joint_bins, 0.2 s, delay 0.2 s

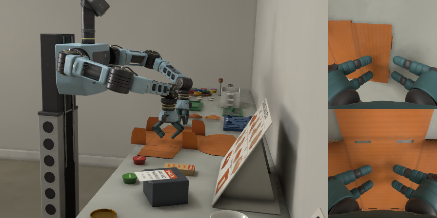R joints 80 25 -99 92 80 -78 -111, 463 -58 20, 0 0 -100, -100 0 0, 37, tips 18 -27 111, 19 27 111, -19 27 111, -19 -27 111. L joints 85 60 -106 100 92 -64 -52, 462 256 12, 0 -17 -98, 0 98 -17, 36, tips 19 26 110, 19 -27 111, -19 -27 111, -19 26 111. Torso joints 670. Base. Camera 856 -1765 502, -23 95 -19, 97 24 2

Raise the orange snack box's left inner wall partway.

123 126 126 124 125 133 127 84 128 128 128 128 128 128 128 128 128 128 128 128 126 124 126 128 122 128 134 84 128 128 128 128 128 128 128 128 128 128 128 128 128 128 128 128
